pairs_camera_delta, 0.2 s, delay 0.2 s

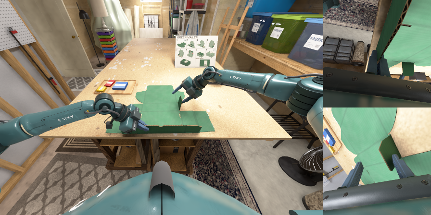R 102 -63 631, -59 42 69, 73 65 23, 70. L -73 95 501, 60 52 61, -1 -76 65, 3. Base. Head 0 43. Camera 471, 0 -73 -68

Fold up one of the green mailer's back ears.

R: position x=-44 y=+12 z=+15 rotation rx=-3.3 ry=+6.1 rz=-6.7 grip=-1 | L: position x=+0 y=+2 z=+0 rotation rx=-0.3 ry=+0.0 rz=+1.2 grip=-3 | base forward=+0 left=+0 turn_left=+0.0
